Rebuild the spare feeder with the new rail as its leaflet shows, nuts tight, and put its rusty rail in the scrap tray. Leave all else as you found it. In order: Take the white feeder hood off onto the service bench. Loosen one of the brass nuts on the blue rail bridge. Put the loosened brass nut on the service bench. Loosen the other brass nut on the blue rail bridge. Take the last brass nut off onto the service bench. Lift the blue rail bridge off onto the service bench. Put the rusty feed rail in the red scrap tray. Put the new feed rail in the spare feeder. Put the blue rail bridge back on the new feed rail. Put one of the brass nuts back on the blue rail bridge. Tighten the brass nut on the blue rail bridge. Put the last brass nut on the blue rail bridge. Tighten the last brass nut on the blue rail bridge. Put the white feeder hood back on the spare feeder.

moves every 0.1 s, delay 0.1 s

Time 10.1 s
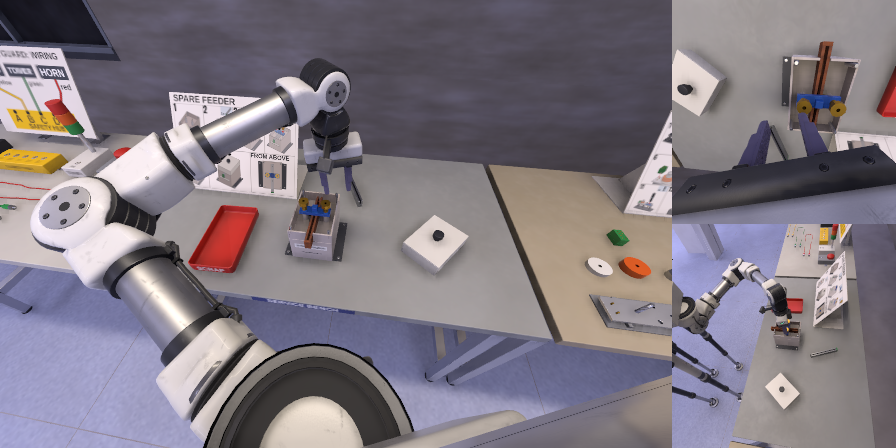C548 R497599362508600506400508497040e426559303

R456506505497530507500e492496487
R466510504498518504500e492491485
R479511503499508502500
R490511502500503501500
R496507501
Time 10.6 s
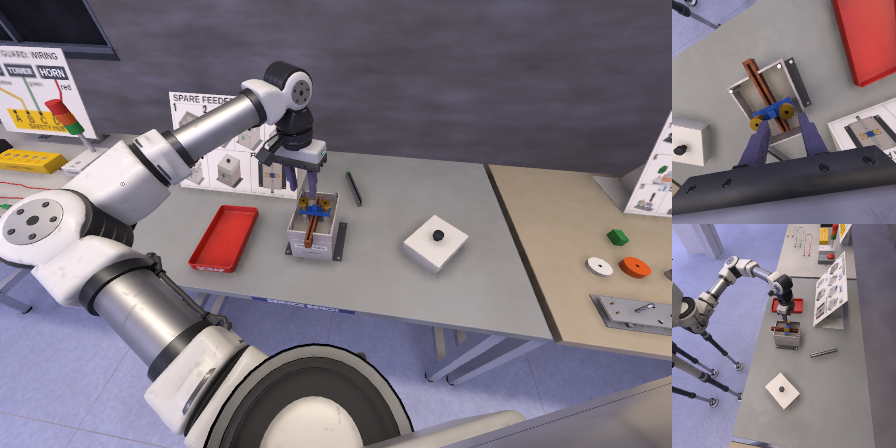C548 R479602364501600500407501536040e421559296

hold
hold
hold
R501511500
R500521500499501500500
R500522500
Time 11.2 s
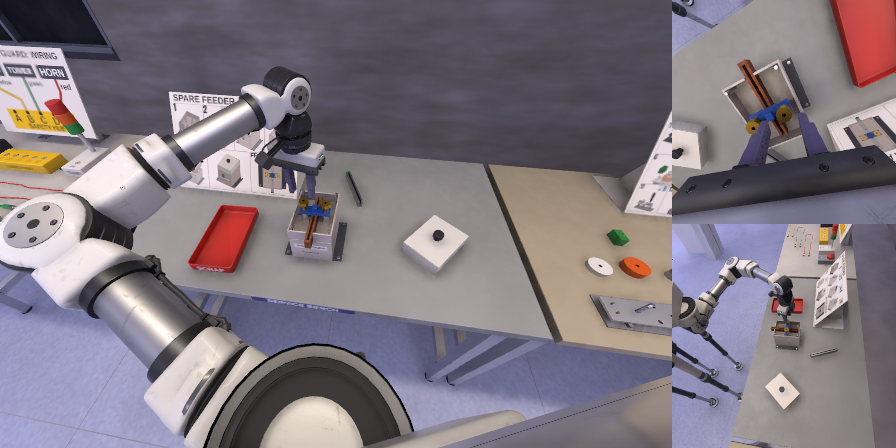C548 R479605364500600501407500537040e421561296

R500517500500500500480
R500510500
R500504500
R500501500
hold
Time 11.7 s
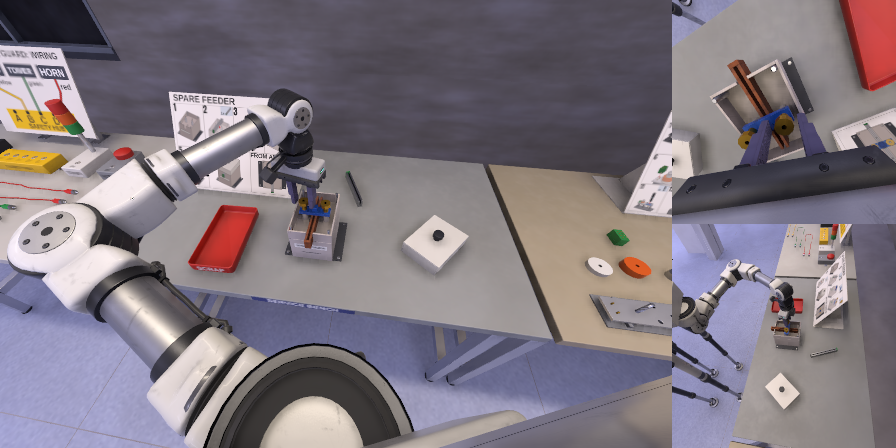C548 R479613364500600500407500537030e420564296

hold
hold
R500500500500500500494
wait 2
R500500500500477500490
R500500500500454500500
R500500500500444500500
R500500500500443499500
